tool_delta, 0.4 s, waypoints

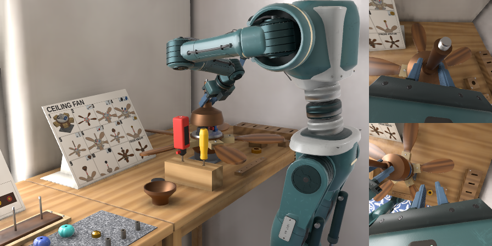R 214 257 1945, -34 94 6, 16 0 99, 24. L 82 351 1800, -43 68 59, 81 0 58, 39. Base. Camera 1358, 0 23 97, 100 1 0

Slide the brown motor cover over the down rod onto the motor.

R500500500 L465500532500500500491
